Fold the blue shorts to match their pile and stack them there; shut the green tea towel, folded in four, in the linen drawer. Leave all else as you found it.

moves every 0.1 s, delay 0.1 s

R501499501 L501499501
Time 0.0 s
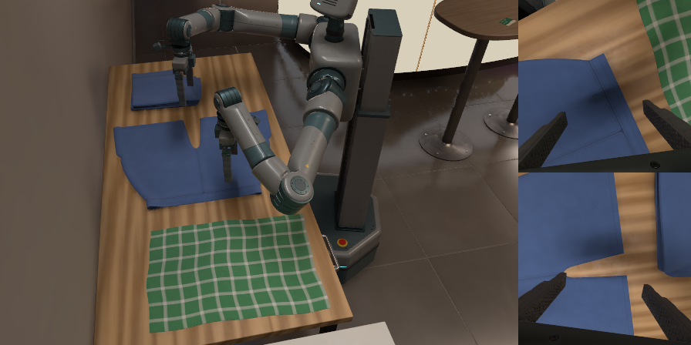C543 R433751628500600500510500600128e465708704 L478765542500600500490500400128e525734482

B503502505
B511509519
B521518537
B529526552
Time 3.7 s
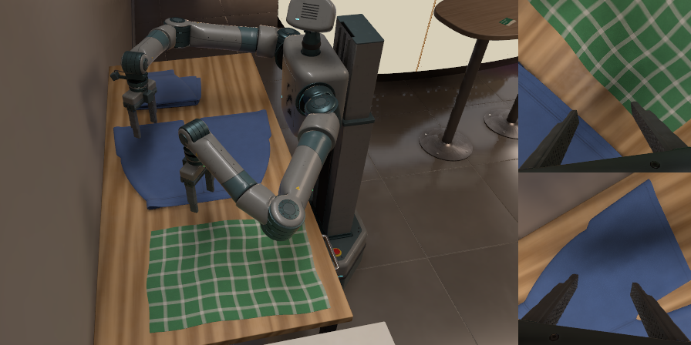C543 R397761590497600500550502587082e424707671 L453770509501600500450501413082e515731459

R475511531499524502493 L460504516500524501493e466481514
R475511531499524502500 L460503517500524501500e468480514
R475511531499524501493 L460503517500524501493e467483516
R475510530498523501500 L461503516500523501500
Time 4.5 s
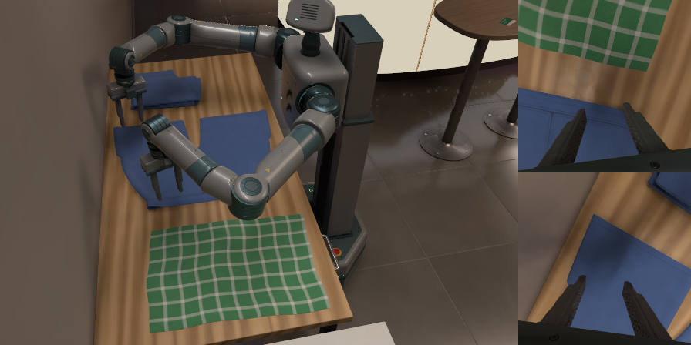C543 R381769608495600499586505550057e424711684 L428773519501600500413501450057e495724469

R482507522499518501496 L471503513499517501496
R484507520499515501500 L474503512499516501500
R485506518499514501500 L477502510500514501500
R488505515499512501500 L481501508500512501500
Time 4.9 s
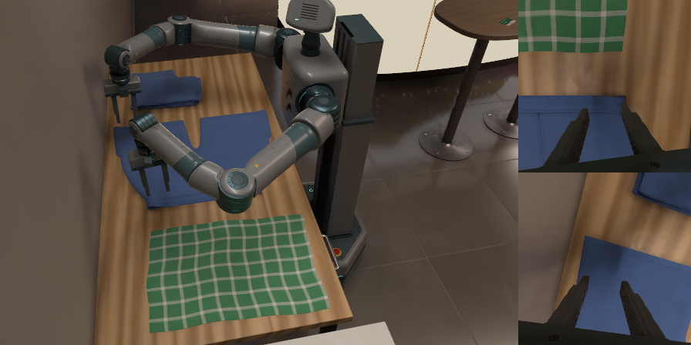C543 R374771616494600499595506531053e424713688 L417775523501600500405501469053e486725475

R491503513499510501497 L485501507500509501497
R494502509499507500500 L489500506500507501500
R496501507 L493500504
R498500503500502500500
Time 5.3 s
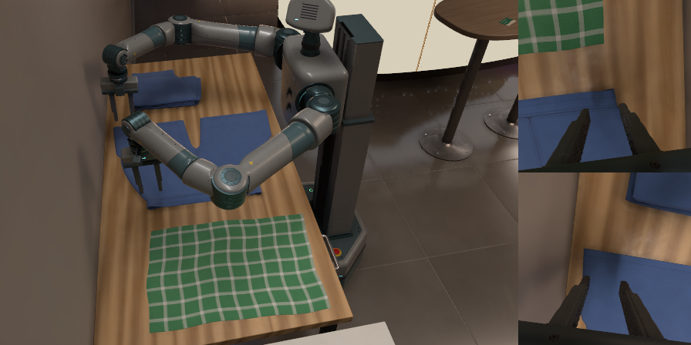C543 R371773620493600498598507520050e425714690 L412775525500600500402500480050e482725479

L499499501500501500500
hold
hold
R501499501
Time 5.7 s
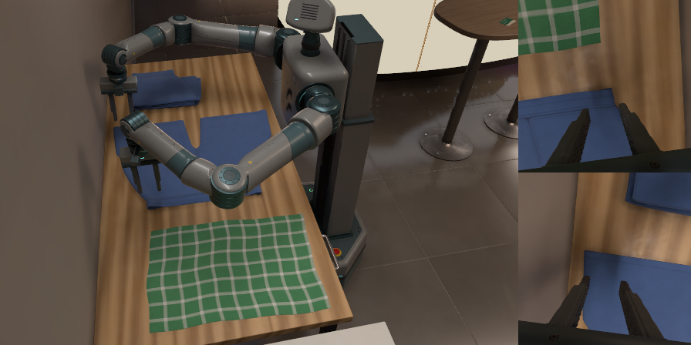C543 R370773620493600499598507519050e425714690 L411775525500600500402500481050e481725480

hold
hold
R502498501
L502498501
R502498502
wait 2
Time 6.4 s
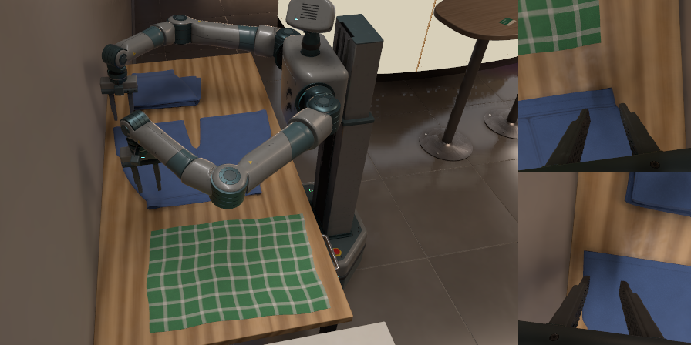C543 R371773620493600499598507519050e425714691 L412775525500600500402500481050e481725480

L501499501
hold
R500501500 L501501501
R498505500 L501504500
R495511500500500501500 L501510499
R491517501499500502500 L501516499
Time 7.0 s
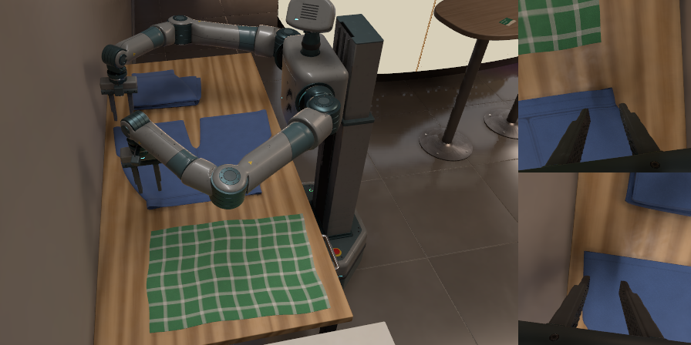C543 R370774620493600499598507519050e424715690 L412777525500600500402500481050e482726480

R489523501 L502521498e503509498
R488526500499500502500 L502524498
R489526500500500502500 L501523498
R491523500 L501521499
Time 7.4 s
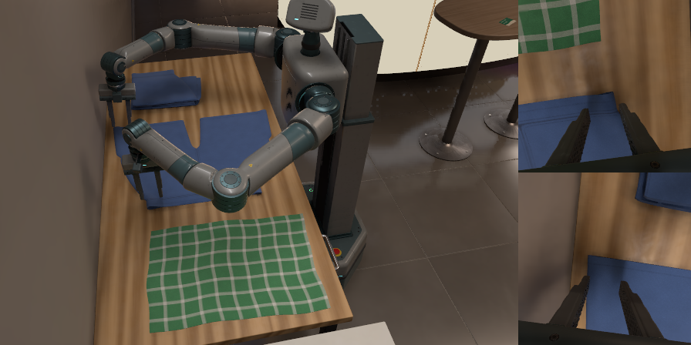C543 R366782620491600498598509519050e424718690 L412784524500600500402500481050e482728479

R494519500500500502500 L501517499
R496514501 L501513500
R499511501 L502510500
R500510501 L501508501
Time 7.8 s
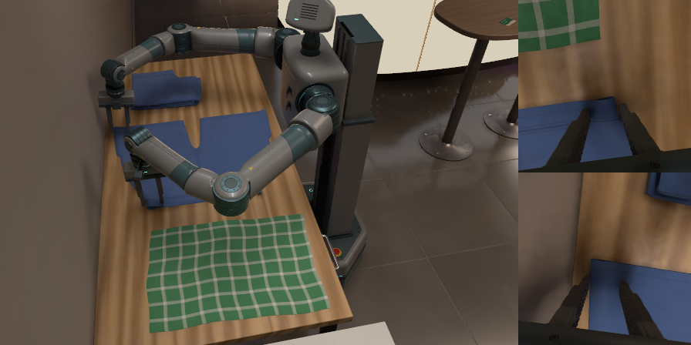C543 R364789620490599498598511519050e424722688 L412790524501600500402501481050e483731479

R501508500 L501506501
R501506500 L500505501
L501505501
hold
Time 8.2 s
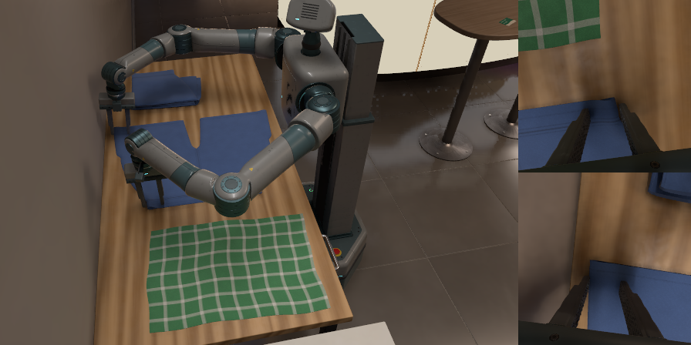C543 R364791620489599498598511519050e424724688 L412791524500600500402500481050e483733479

hold
L501505501500500501497
hold
hold
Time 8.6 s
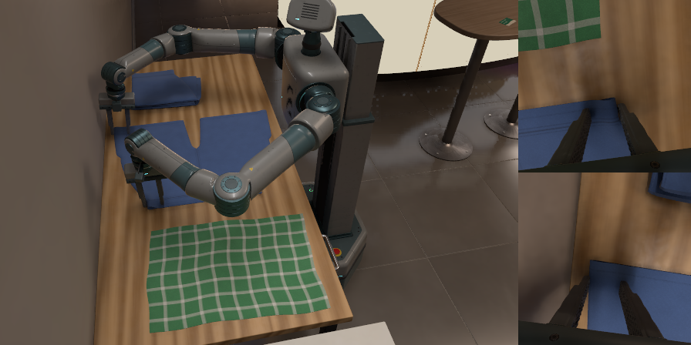C543 R364791620490599498598510519050e424724688 L412791524501600500402501481047e483733479

hold
R500504500500500500494 L500505500500500500496
hold
L499504500
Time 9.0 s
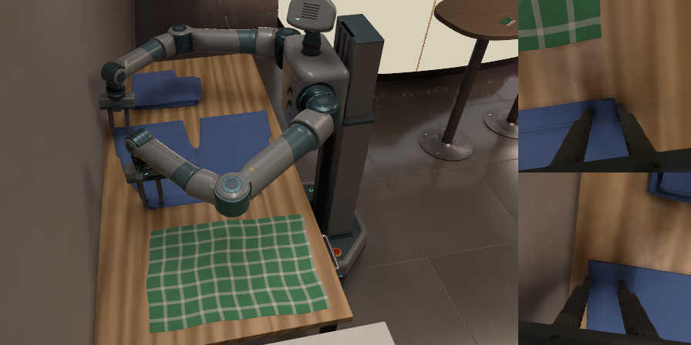C543 R364791620490599498598510519044e424724688 L412791524501600500402501481043e483733479

R500504501
R500504501499500501493 L499504500499500502491
hold
hold
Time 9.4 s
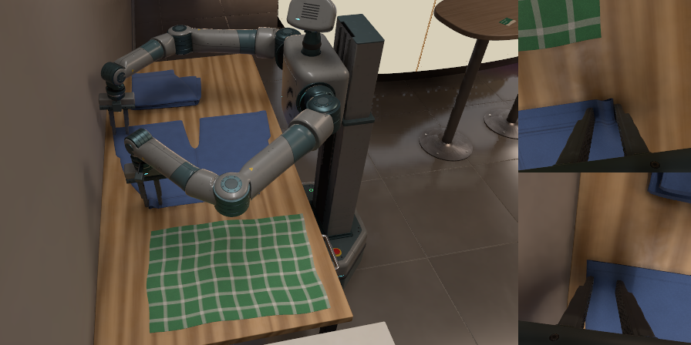C543 R364791620490600498598510519037e424724688 L412791524501600500402501481035e483733479

hold
R499504501500500501490 L500504500500500501493
R499504501500500501490
hold
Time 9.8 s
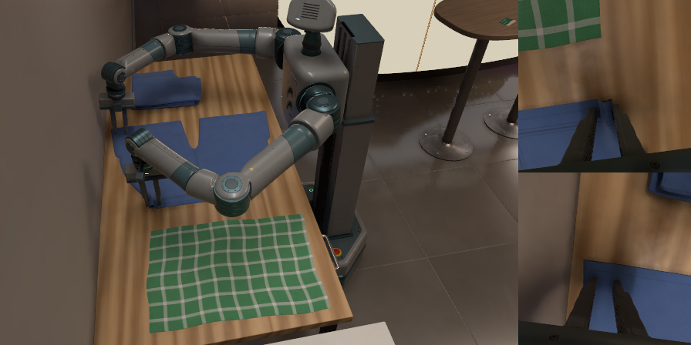C543 R364791620490599498598510519027e424724688 L412791524500600500402500481028e483733479

hold
R500504501500500501490 L499504500500500500490
R500504501500500501490 L499504500500500500490
R499503501500500500503
L500504500
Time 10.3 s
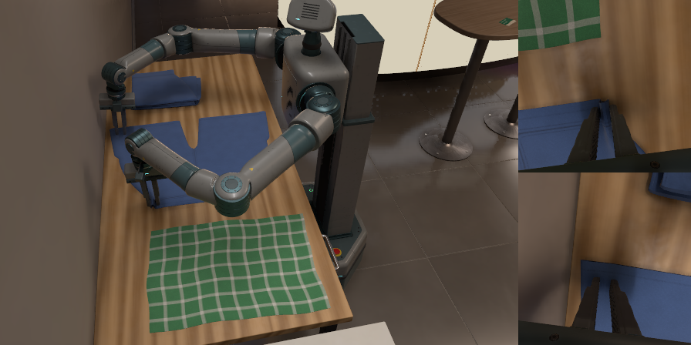C543 R364791620490599498598511519017e424724688 L412791524501600501402501481019e483733479

R500504501500501500490 L500504500499500501492
R500504501500500501490
hold
hold
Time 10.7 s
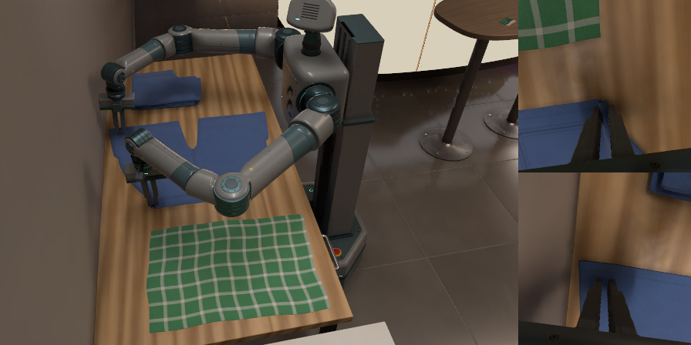C543 R364791620490599497598510519011e424724688 L412791524500600500402500481013e483733479

R500503502500500500497 L500504500500500500494
R500503502500501500497
hold
hold
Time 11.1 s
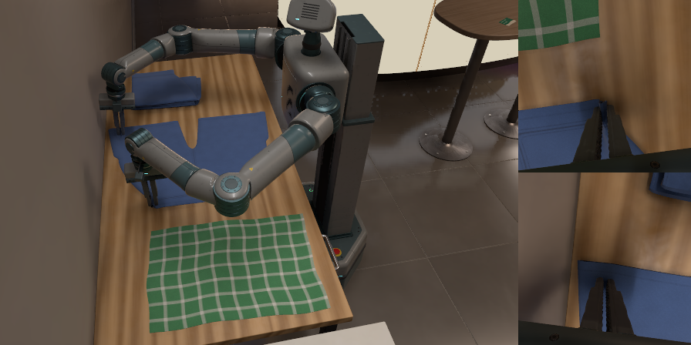C543 R364791620490599497598510519006e424724688 L412791524500600500402500481010e483733479

hold
R500503501501500501495 L501504499500500500495
hold
R500503501
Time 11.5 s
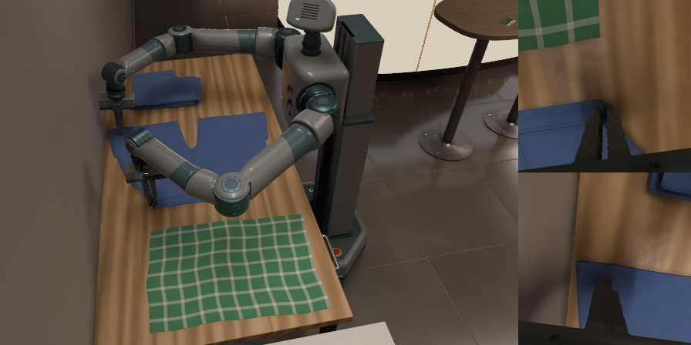C543 R364791620490599498598511519000e424724688 L412791524500600500402500481008e483733479

R500503501500500500500
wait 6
R501503502 L502504500
R503503502 L503504500
R505503503 L506503501
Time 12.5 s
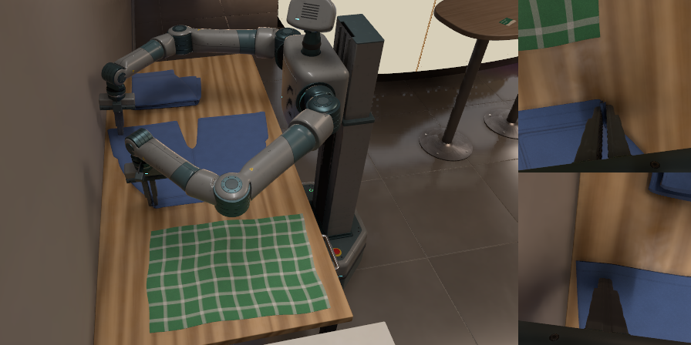C543 R364791620490599498598511519000e424724688 L412791524500600501402500481008e483733479

R508503503 L509503501
R511503504 L512502502
R513503504 L514502502
R515503504 L515501503
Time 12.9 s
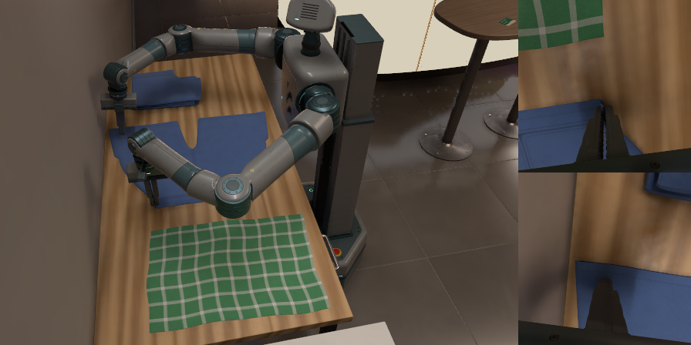C543 R365791620489599497598511519000e424724690 L414791525500600500402500481005e485733477

R515503505 L515501503
R515503505 L515500503
R515503505 L515500503
R514503504 L514499503
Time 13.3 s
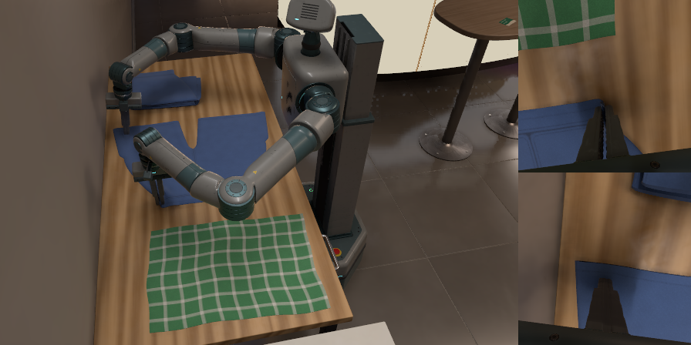C543 R370791621489599497598511519000e425724694 L418791525500600500402500481005e487733476

R512503504 L512499502
R509503503 L509499502
R507503503 L506499501
L504499501
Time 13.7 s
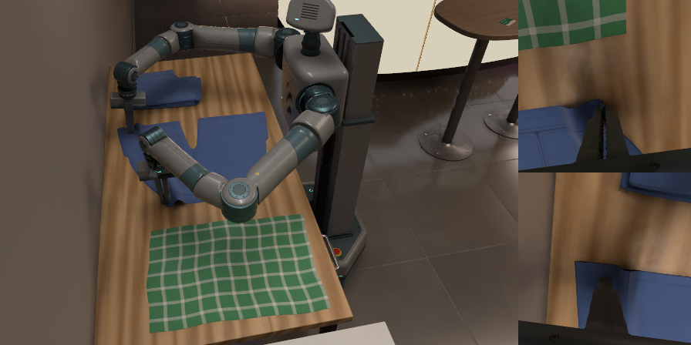C543 R374791622489599497598511519000e425724697 L422791526500600500402500481005e489733474

hold
hold
hold
R501498502
R501492502501500498514
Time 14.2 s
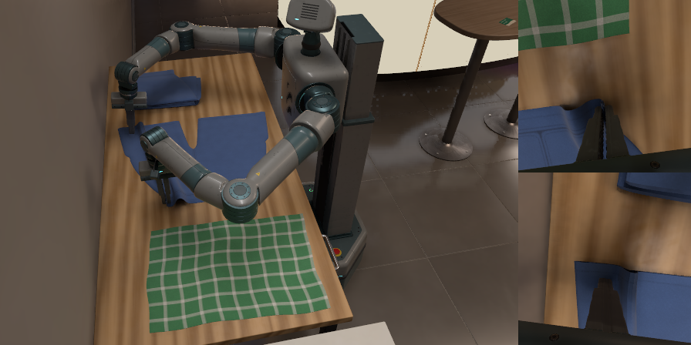C543 R374791622489599497598511519000e425724697 L423791526500600500402500481005e489733474

R500486501501500497507
R498482500501500497506
R495486499501500496500
R491492499501500496523
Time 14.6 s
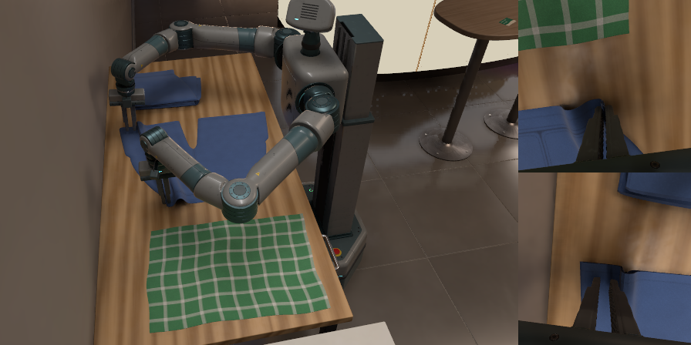C543 R374787622493600499598507519018e425722695 L423791526500600500402500481005e489733474

R487497499501500495500
R485498498501500496511
R486498498500500497500
R489498499500500498500
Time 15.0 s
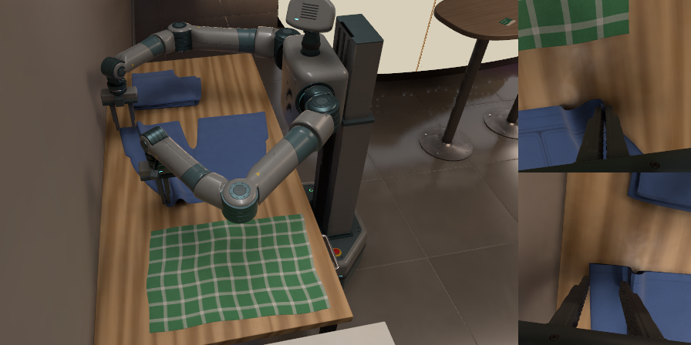C543 R369786621499600500598501519050e424721688 L423791526500600500402500481005e489733474

R493498500
R497499500
hold
hold
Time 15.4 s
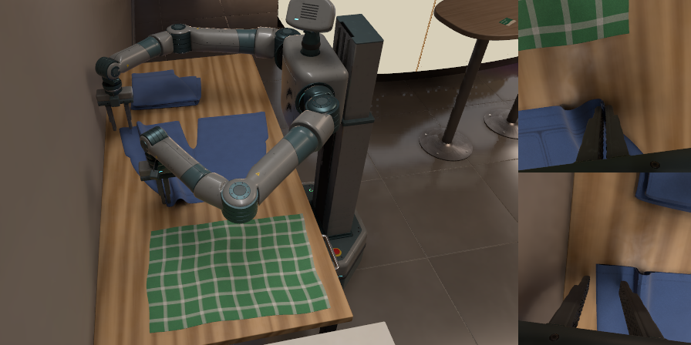C543 R367786621500600500598500519050e424721685 L423791526500600500402500481005e489733474

hold
R501503501500500500500
R502506500
R502511500500500499500
R503514499
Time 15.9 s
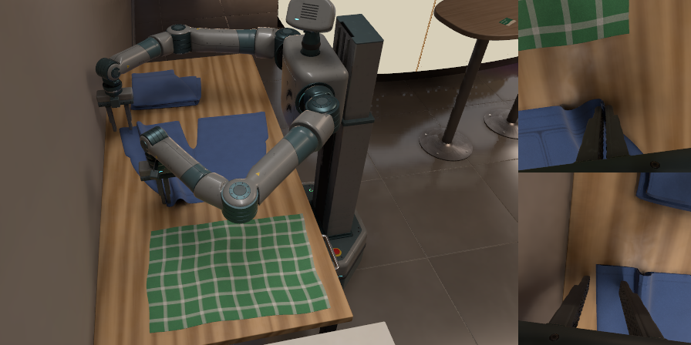C543 R367788621500600500598500519050e424722685 L423791526500600500402500481005e489733474

R503515500501500499500
R503512500
R502507500500500499500
hold
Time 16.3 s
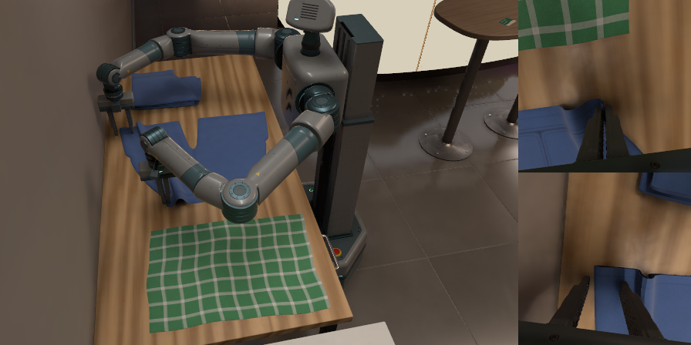C543 R367791621501600501598499519050e424724684 L423791526500600500402500481005e489733474

hold
hold
R502503500500500500494
hold
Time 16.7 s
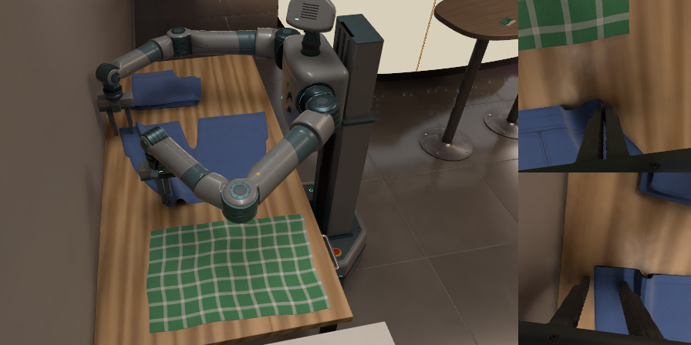C543 R367792621502600500598498519050e423724684 L423791526500600500402500481005e489733474

R503503501500500501487
hold
R502503501500500501490
R503503501500500500490
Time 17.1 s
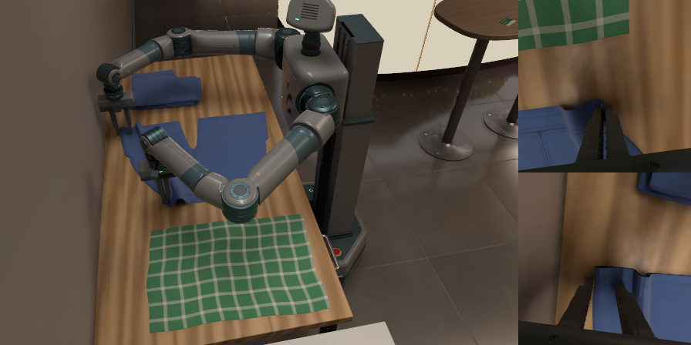C543 R368792621502600500598498519028e424724684 L423791526500600500402500481005e489733474

R503503502500500500490
R504503502500500500490
R503503502500500500493
R504503502
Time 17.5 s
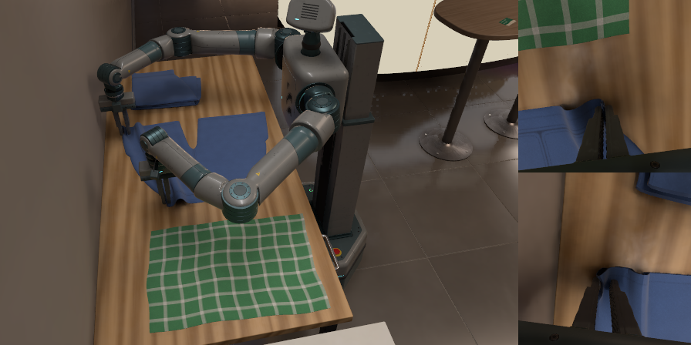C543 R369791621502600500598498519011e424724685 L423791526500600500402500481005e489733474

R503503502500500500496
R504503502
hold
R503503502
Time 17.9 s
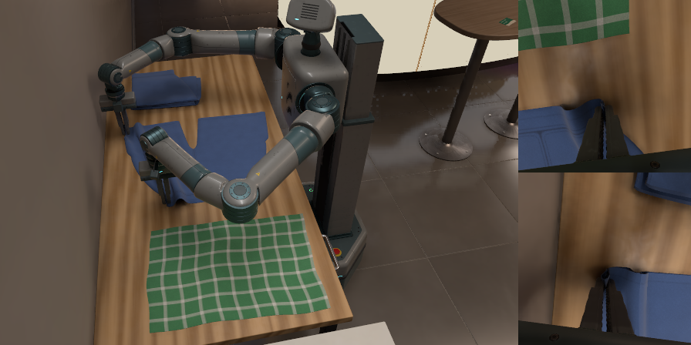C543 R369791621502600500598498519006e424724686 L423791526500600500402500481005e489733474

R503503502
hold
hold
hold
hold
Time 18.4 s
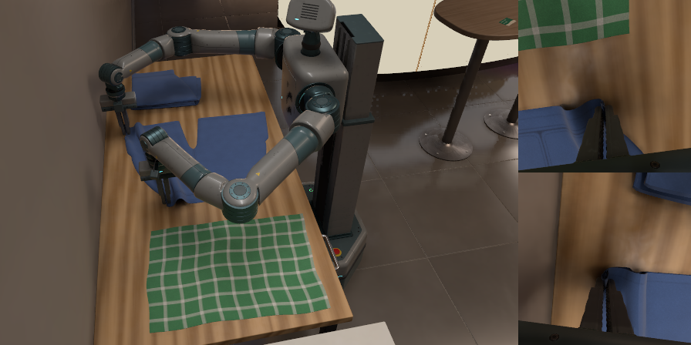C543 R369791621502600500598498519006e424724686 L423791526500600500402500481005e489733474

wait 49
R503501502 L501498501
R503497502 L501496501
R504491502 L501492501
R504484502500500501495 L501488501
R505477502 L501484501
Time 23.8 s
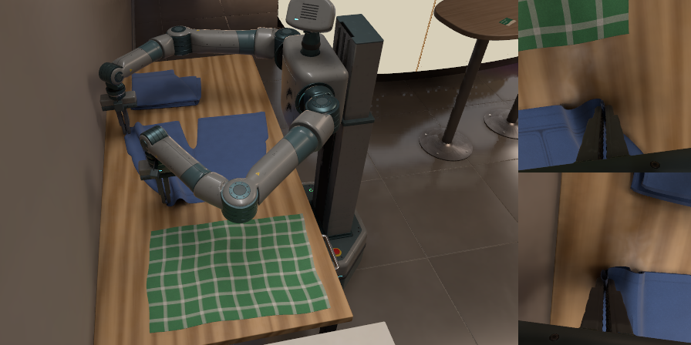C543 R370790621502600500598498519004e424724687 L423790526500600500402500481005e489733474

R505473501 L501482501
R506471501 L500481501e496489502
R506470502 L500481501
R507470502500500501500 L501482500
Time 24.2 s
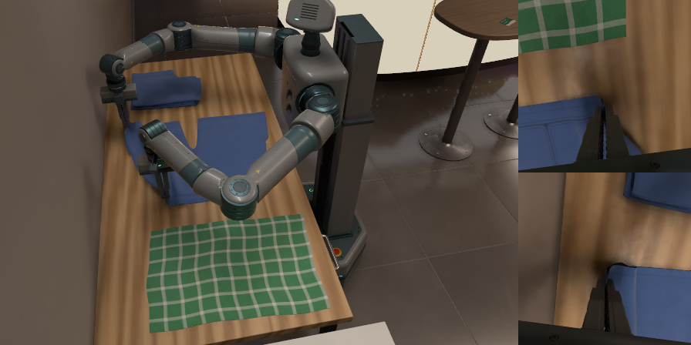C543 R372780621501600500598499519003e424718689 L423783526500600500402500481005e488729474

R508471502 L501483501
R510472503500500501500 L502484501
R512472503500500501500 L502486501
R516472503499500501500 L502486501499500501500
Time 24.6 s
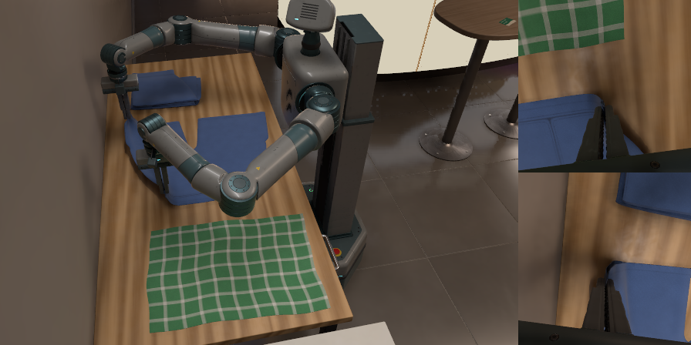C543 R375770622499600500598501519003e425713691 L423778527500600500402500481005e488726474

R519470504499500502500 L503486501
R522470505 L504485501499500502500
R524470505500500502500 L504486501
R526471505500500502500 L504487502500500502500
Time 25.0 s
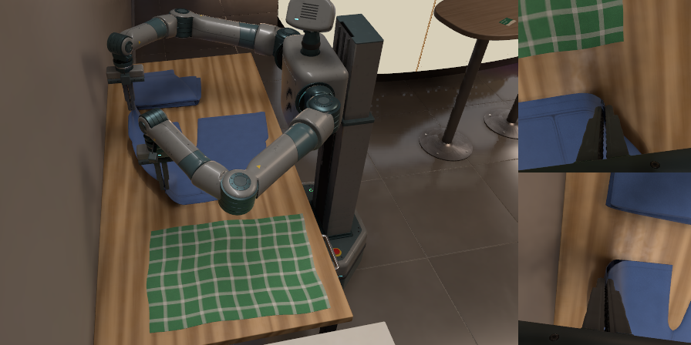C543 R380762623497600499598503519003e426709695 L424774527499600499402499481005e488725474

R528473506500500502500 L504488502500500502500
R528475506499500502500e506485515 L505489502499500503500
R528478507499500502500 L505490502499500503500
R528481506499500502500 L505491502499500503500
